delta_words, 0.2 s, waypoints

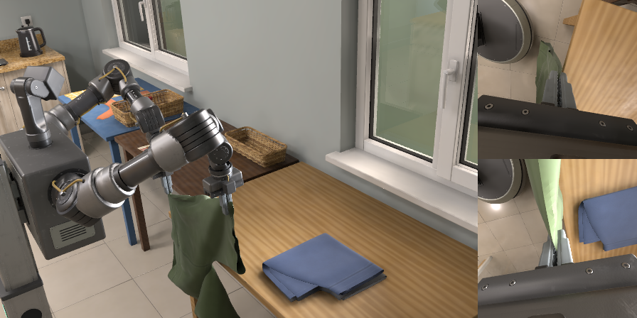R -97 805 1347, 5 100 3, 84 -6 55, 3. L -329 898 1674, 4 100 2, 84 -4 55, 3. Base. Camera 1836, -3 43 90, 100 8 0

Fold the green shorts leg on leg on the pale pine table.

R right 23 up 5 away 18 tipright 1 open 1 L right 17 up 5 away 16 tipright 1 close 3 B500500500
